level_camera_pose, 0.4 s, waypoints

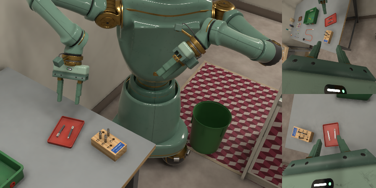R -195 801 860, -8 86 -50, -99 0 16, 50. L 117 692 888, -71 65 -26, 37 66 65, 50. Camera 934, 4 66 75, 100 -6 0
R451700465492586450401500516050 L529673472429565474537566565050

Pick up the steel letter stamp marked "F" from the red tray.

R451713466492586449401500516050 L529686472429565474537566565050
